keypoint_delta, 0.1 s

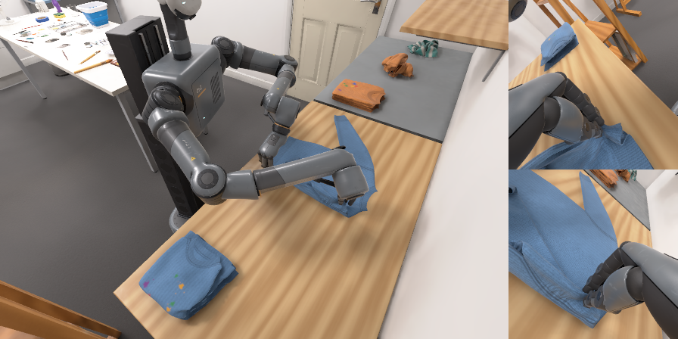R 275 680 494, -1 100 0, 59 0 81, 0, tips 15 39 125, 24 51 125, 6 52 126, -13 48 121. L 31 683 667, 0 100 0, 59 0 81, 0, tips 14 -40 124, 24 -49 123, 6 -54 126, -13 -47 121. Camera 733, -2 73 68, 100 3 0

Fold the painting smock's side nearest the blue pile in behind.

R504498506501499499501499499t508543477i498478488m500485492r499501500 L503498505499500500499500500t509459477i498518490m500516491r500499500
